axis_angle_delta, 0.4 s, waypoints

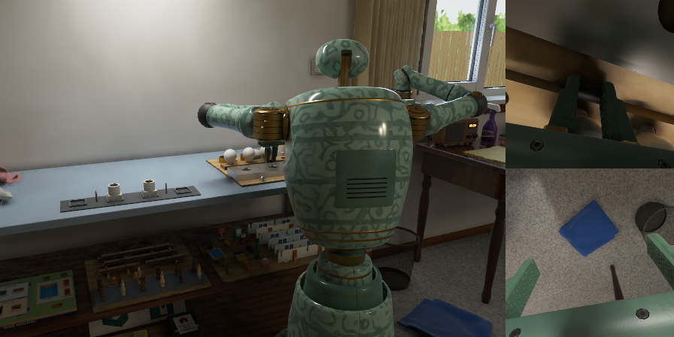R 455 -369 176, -1 0 -100, 99 17 -1, 110. L 519 162 32, 11 3 -99, -39 92 -1, 22. Base. Camera -1247 481 522, 95 -13 -28, -13 -99 1

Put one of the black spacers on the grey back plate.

right position: 0.0 0.0 0.0
left position: -1.1 1.5 8.8; rotation: -0.11 0.13 0.99 4.8; gripper: 0.0
base: 0.0 0.0 0.0
